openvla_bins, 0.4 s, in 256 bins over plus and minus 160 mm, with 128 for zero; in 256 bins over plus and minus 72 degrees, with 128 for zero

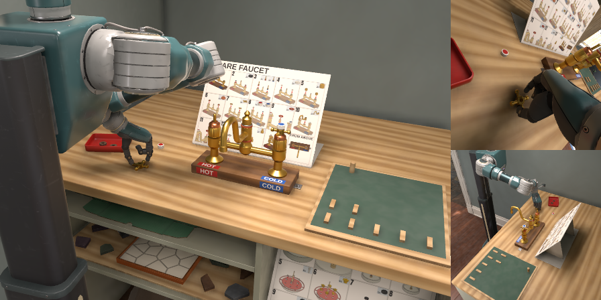R -266 28 1327, -1 90 44, 89 -19 41, 22, tips 15 21 124, 15 72 125, 7 44 74, -10 40 66, -21 39 60. Base. Camera 1512, 2 -89 -45

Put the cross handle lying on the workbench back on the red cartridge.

128 133 131 128 128 128 58 128 128 128 128 128 128 128 128 128 128 128 128 128 128 128 128 128 128
